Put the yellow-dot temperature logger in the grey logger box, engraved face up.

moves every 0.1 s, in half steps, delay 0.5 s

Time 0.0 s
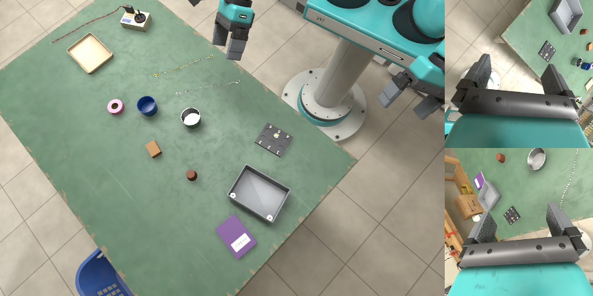C571 R493638365471578445462544581094 L596643322462584460407466516094

hold
R507504495
R516510486502498502500
R528520472505494507500
R544530458507490509500
R556538447509488511500
R561542442510488516494
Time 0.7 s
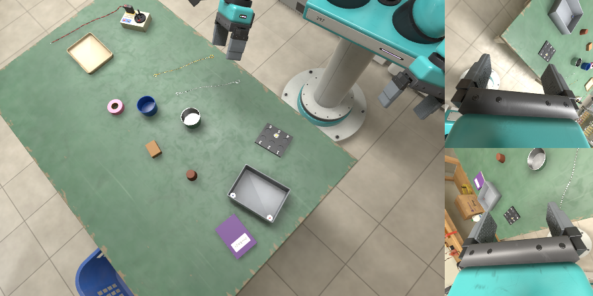C571 R493638365471578445462544581094 L596643322462584460407466516094

R561544440510486516500
R561546442512484516482
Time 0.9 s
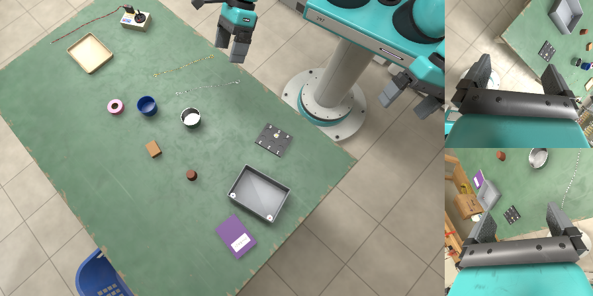C571 R495640362470578445460542581094 L596643322462584460407466516094

R559550441512484518500
R555554441512484518475
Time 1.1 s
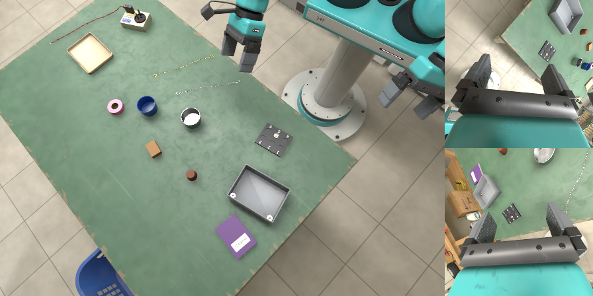C571 R501644357470579446455538581094 L596643322462584460407466516094

R550558442512484516500
R546562446510486516480
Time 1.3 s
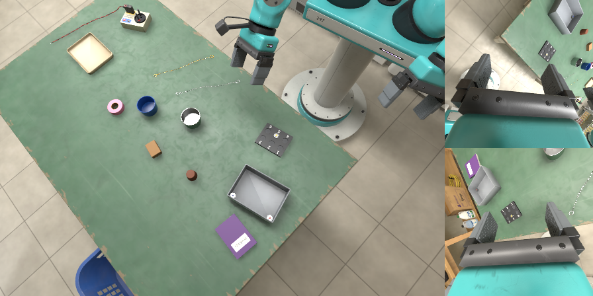C571 R506647352468579448451533580091 L596643322462584460407466516094

R537566451510486516500
R526568457510488514496
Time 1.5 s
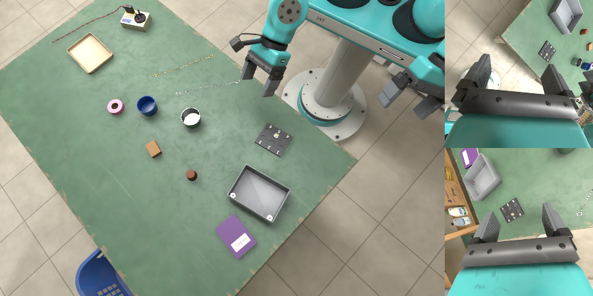C571 R514654344465579450442524578075 L596643322462584460407466516094

R517562466507490511500
R507552477505492509500
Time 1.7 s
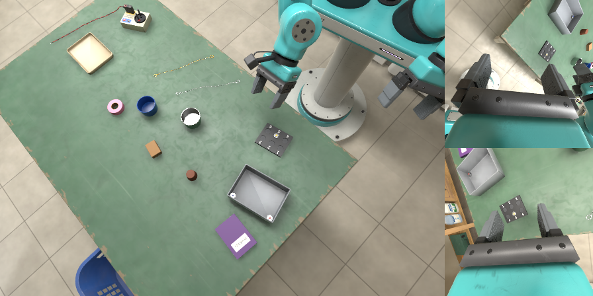C571 R520660338463579451436517575059 L596643322462584460407466516094

R500542486
R497528492502498502500
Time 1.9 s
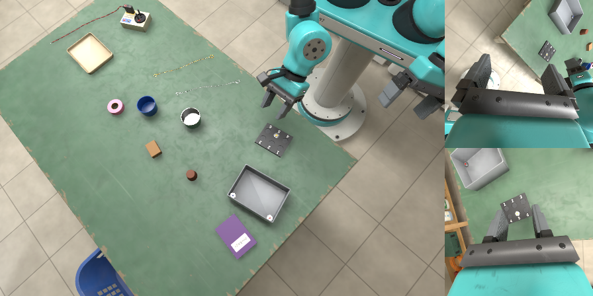C571 R524665333462579452432512573046 L596643322462584460407466516094

R497514495
hold
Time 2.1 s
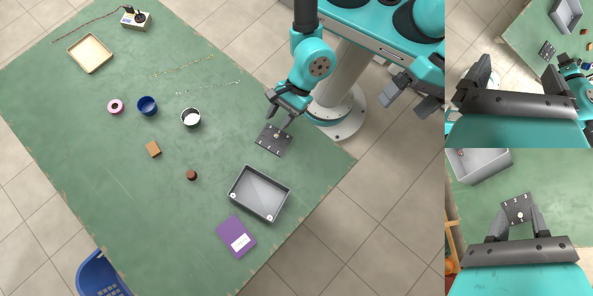C571 R528675327459579453428504569042 L596643322462584460407466516094

R500500500
hold
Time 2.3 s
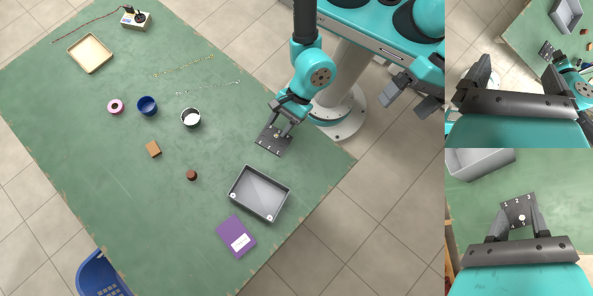C571 R528680325458578454426500567042 L596643322462584460407466516094

R500500500500500500497
R500504500500500500497
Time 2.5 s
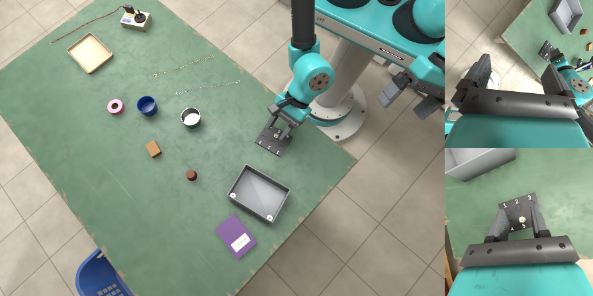C571 R528683324458578454426500567042 L596643322462584460407466516094

R500510500500500500493
R500520500
R500526500
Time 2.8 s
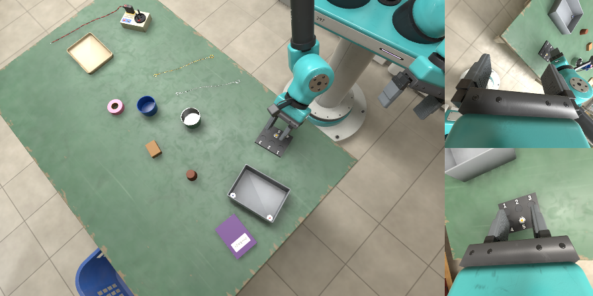C571 R528683324458578454426500567042 L596643322462584460407466516094

R500528500
R500528500
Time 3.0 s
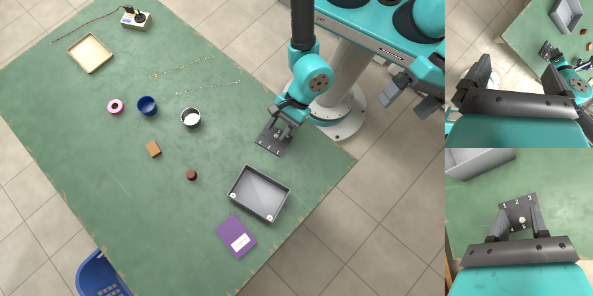C571 R528683324458578454426500567041 L596643322462584460407466516094

R500522500
R500518500500500500497
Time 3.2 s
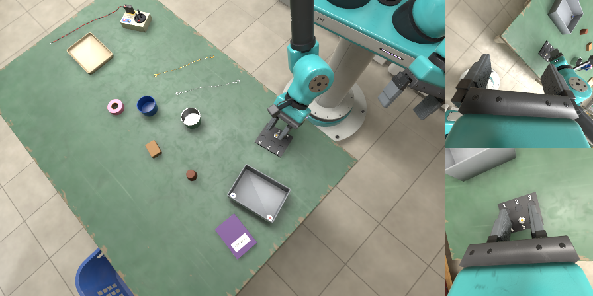C571 R528684324458578454426500567032 L596643322462584460407466516094

R500514500500500500497
R500508500
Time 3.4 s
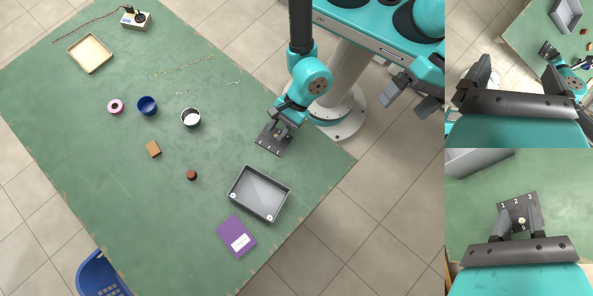C571 R528686324458578454426500567032 L596643322462584460407466516094

R500504500
hold
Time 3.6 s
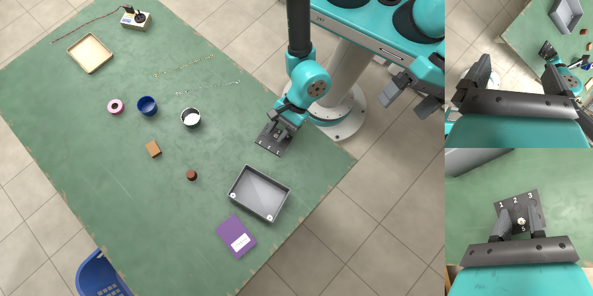C571 R528690324458578454426500567032 L596643322462584460407466516094

hold
R502500500500500500481
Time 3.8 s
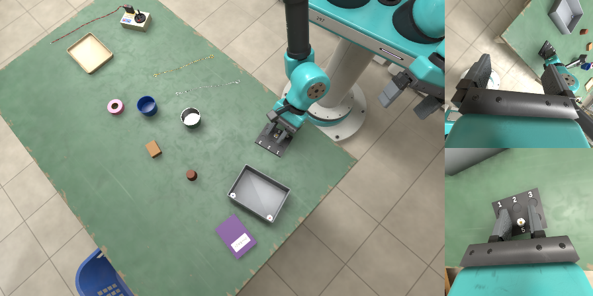C571 R528692324458578454426500567031 L596643322462584460407466516094

hold
R500500500
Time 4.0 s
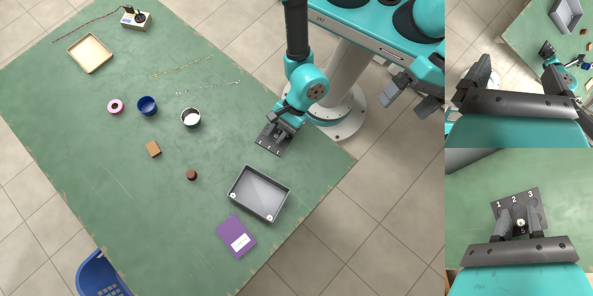C571 R528693324458578454426500567029 L596643322462584460407466516094

hold
hold
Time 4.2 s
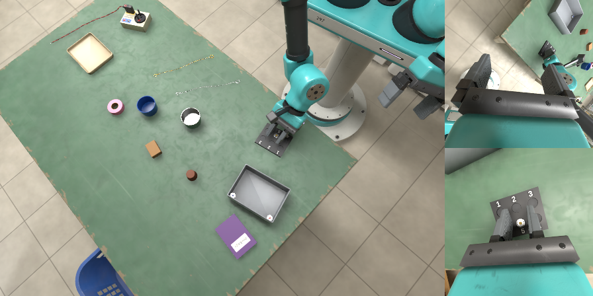C571 R528693324458578454426500567029 L596643322462584460407466516094

hold
R500492500
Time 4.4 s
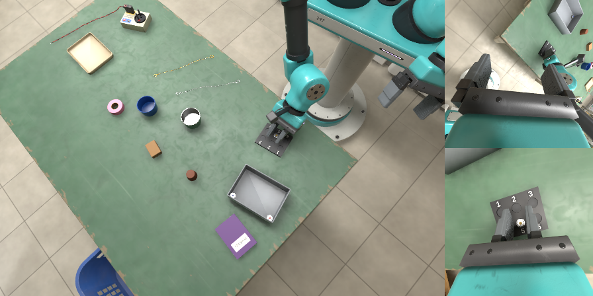C571 R528693324458578454426500567020 L596643322462584460407466516094

R500482500
R499468496
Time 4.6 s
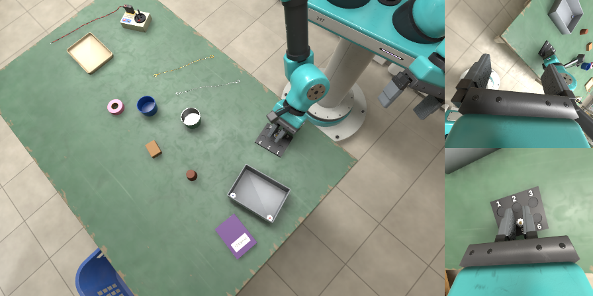C571 R528693324458578454426500567016 L596643322462584460407466516094

R496456487
R490446472500498498500
R484442455500496498500
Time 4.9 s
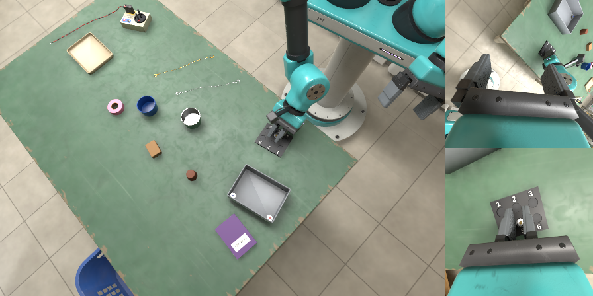C571 R528693324458578454426500567016 L596643322462584460407466516094

R477452434502496498500
R469460415502494498500
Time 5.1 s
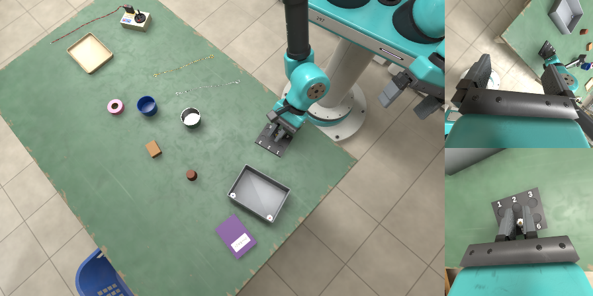C571 R528691324458578454426500567016 L596643322462584460407466516094

R468474409502494498500
R467486407500494500500
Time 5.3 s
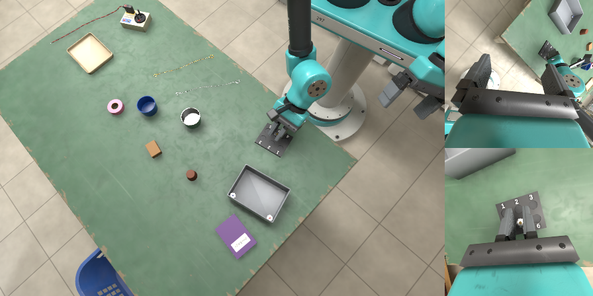C571 R527687323458578454426500567016 L596643322462584460407466516094

R465496404500494500500
R468502409502496500500
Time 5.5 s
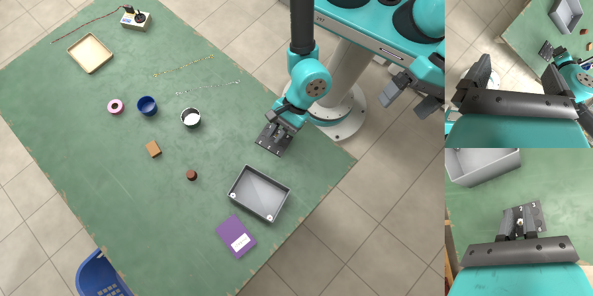C571 R526682320459578453425500566016 L596643322462584460407466516094

R473510420502496500500
R478514438
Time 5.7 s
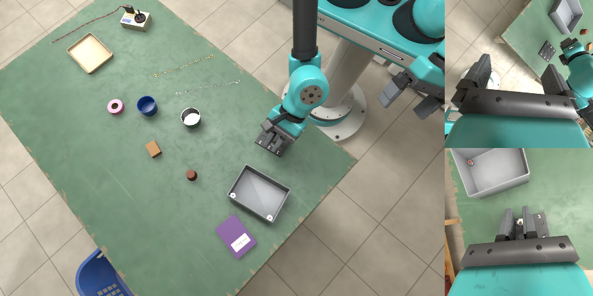C571 R522676309461580453423500564016 L596643322462584460407466516094

R484512457500498500500
R491510475
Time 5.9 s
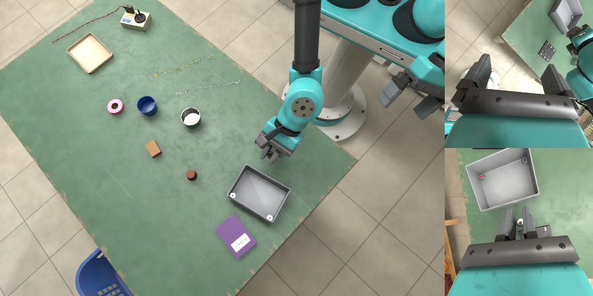C571 R519674299463580453422500562016 L596643322462584460407466516094

R496506487
hold
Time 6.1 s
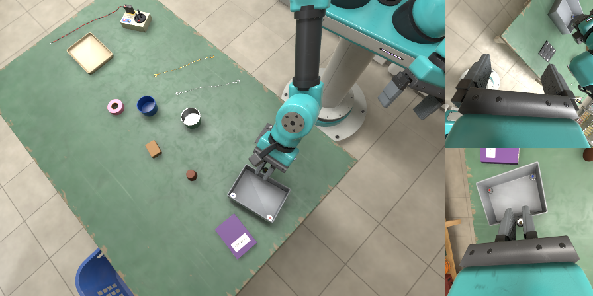C571 R515674288464581453421500561016 L596643322462584460407466516094

hold
R500502500
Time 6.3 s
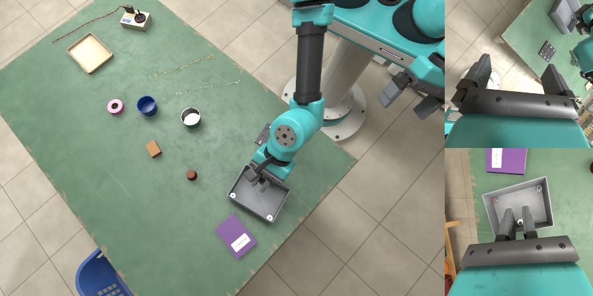C571 R513675283465581453420500560016 L596643322462584460407466516094

hold
hold
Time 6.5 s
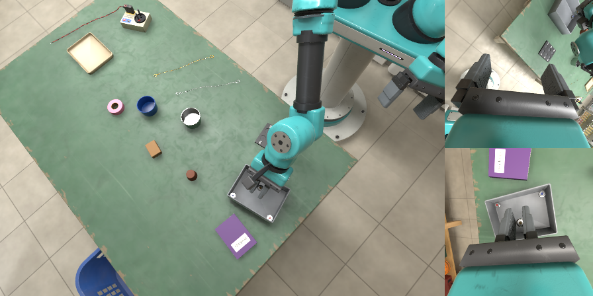C571 R512676279466581453419500559016 L596643322462584460407466516094

R500510500502500498500
R498524500505500497500
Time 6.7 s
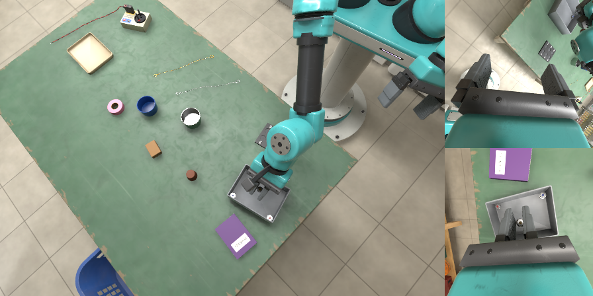C571 R511677278465581453420500559016 L596643322462584460407466516094

R498538498507500495500
R498546498509500493500
R500548500511500493500
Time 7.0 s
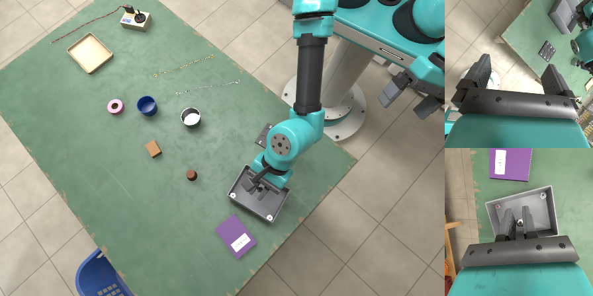C571 R511677278465581453420500559016 L596643322462584460407466516094

R500540500509502495500
R500532500506500497500
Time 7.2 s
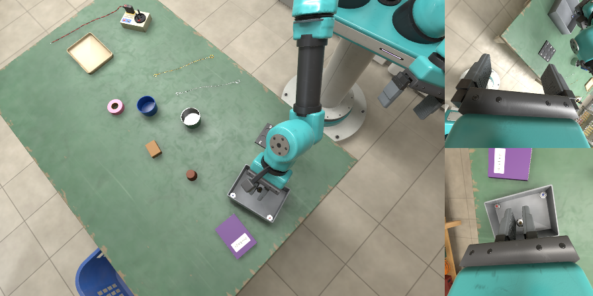C571 R511679278466582453419500559016 L596643322462584460407466516094

R500526500502500498500
R500518500
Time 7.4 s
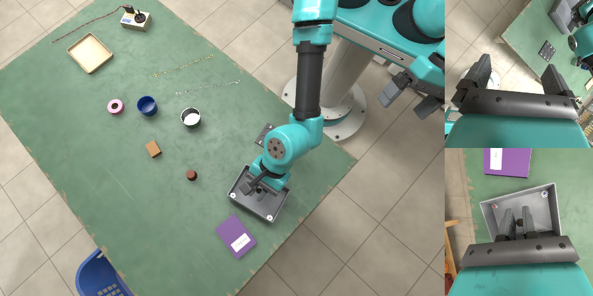C571 R511683278468584456419501559016 L596643322462584460407466516094

R500510500
hold
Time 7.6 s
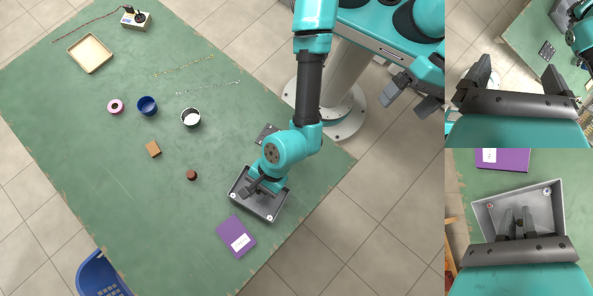C571 R511688278470586459419500559016 L596643322462584460407466516094

hold
hold
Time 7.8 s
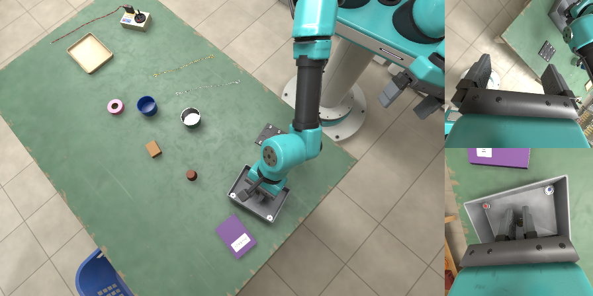C571 R511692278471587461419500559016 L596643322462584460407466516094

R498500500500500500513
hold
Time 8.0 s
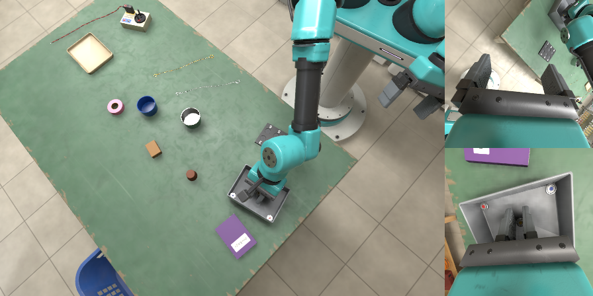C571 R511693278471587461420500560016 L596643322462584460407466516094

hold
hold
R500496500
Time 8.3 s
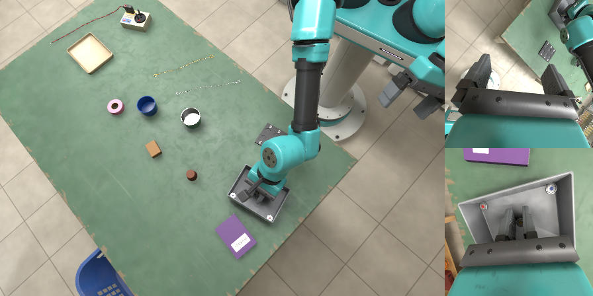C571 R511694278471587461420500559016 L596643322462584460407466516094

R502486500
R502468500
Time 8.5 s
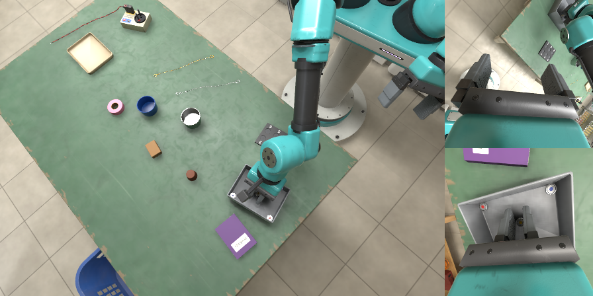C571 R511694278471587461420500559022 L596643322462584460407466516094

R502448502
R505430507495500503515
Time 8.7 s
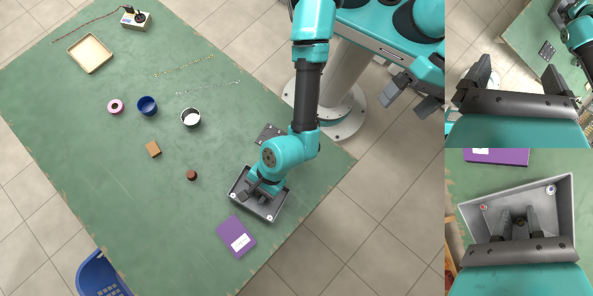C571 R511694278471587461420500559029 L596643322462584460407466516094

R512414514491500507500
R517410525489500509540
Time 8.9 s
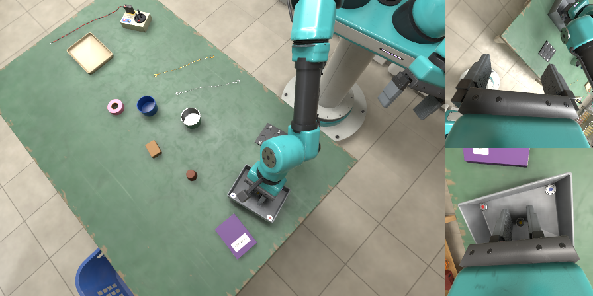C571 R511693278471587461420500560029 L596643322462584460407466516094

R525414536486500510539
R529428538486500510540
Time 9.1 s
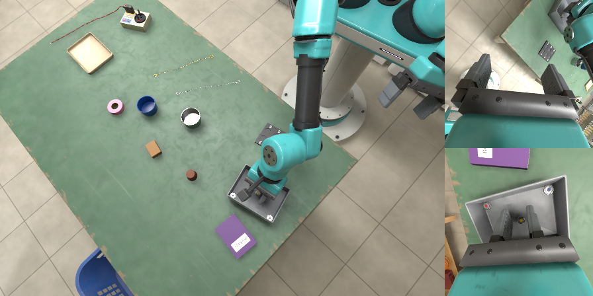C571 R511689278471587461420500559029 L596643322462584460407466516094

R527444536489500509535
R522464529493500505527
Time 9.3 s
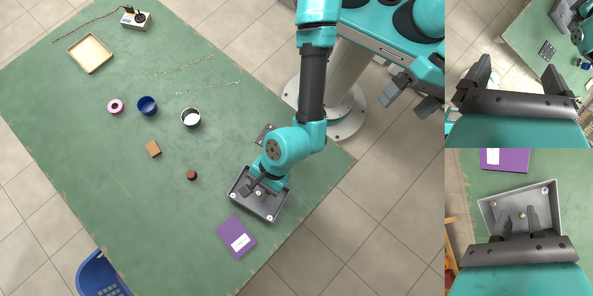C571 R512683278470586459420500559031 L596643322462584460407466516094

R515476520496500501500
R509488511
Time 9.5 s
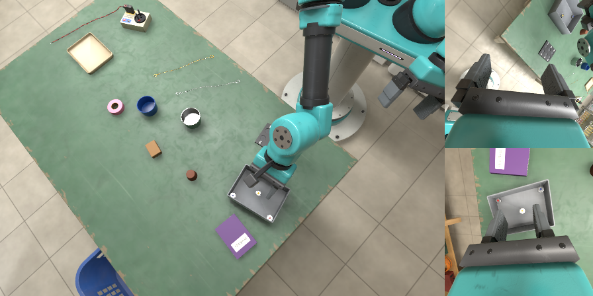C571 R514670282466582455420500560053 L596643322462584460407466516094

hold
hold
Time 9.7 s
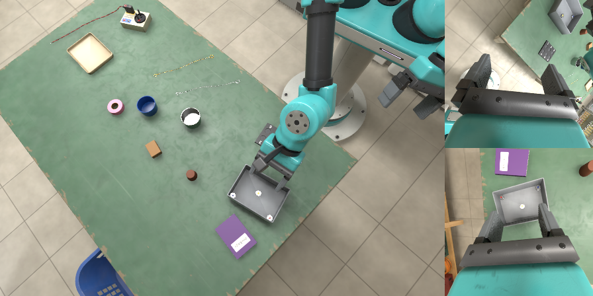C571 R517663286463579451420500560071 L596643322462584460407466516094

hold
hold
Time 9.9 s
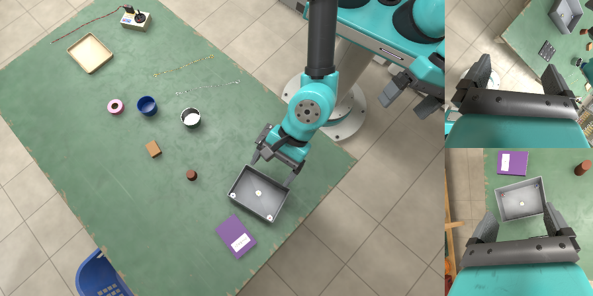C571 R520659289461577449420500560089 L596643322462584460407466516094

hold
hold
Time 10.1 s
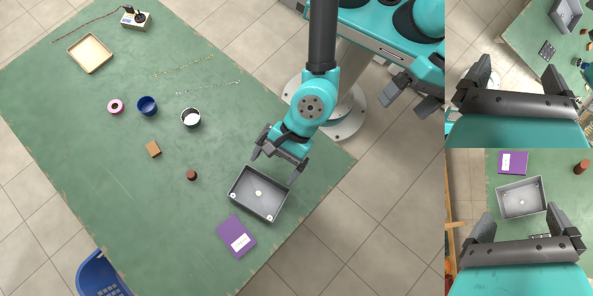C571 R520658290462577448420500560094 L596643322462584460407466516094

hold
hold
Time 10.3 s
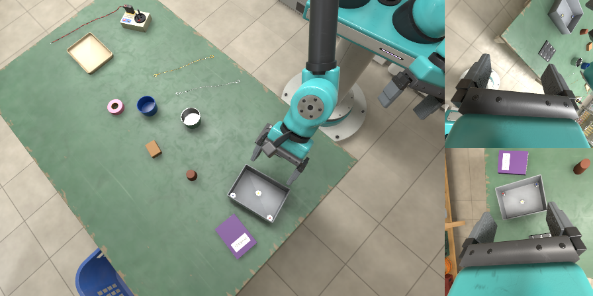C571 R520658290462577448420500560094 L596643322462584460407466516094

hold
hold
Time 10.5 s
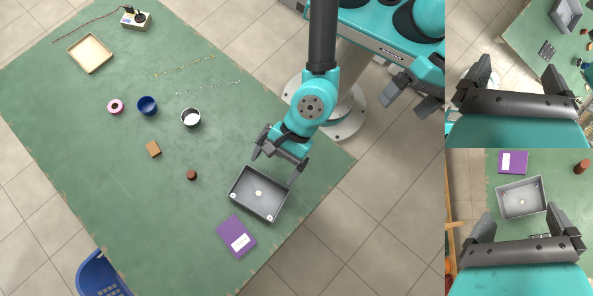C571 R520658290462577448420500560094 L596643322462584460407466516094

hold
hold
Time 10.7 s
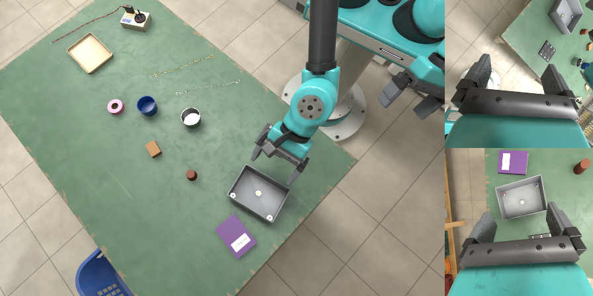C571 R520658290462577448420500560094 L596643322462584460407466516094

hold
